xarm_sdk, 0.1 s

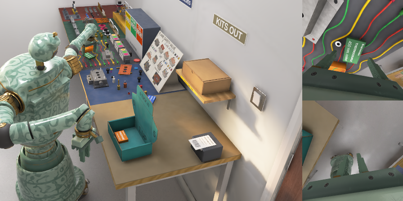R 547 -253 992, -1 -7 -100, 6 -100 7, 26. L -161 785 897, -24 8 -97, -33 -95 0, 94. Base. Camera 1156 -985 1907, -33 76 -56, 91 42 4
right.set_servo_cartesian([547.1, -252.5, 991.6, 176.1, 0.7, 3.2])
right.set_gripper_position(198)
left.set_servo_cartesian([-161.4, 785.1, 897.0, -179.8, 14.6, -19.0])
left.set_gripper_position(727)
base.move(0.0, 0.0, 0.0)

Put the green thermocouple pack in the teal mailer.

right.set_servo_cartesian([547.3, -252.3, 991.6, 176.1, 0.7, 3.2])
left.set_servo_cartesian([-165.1, 787.1, 875.6, -179.8, 14.6, -19.1])
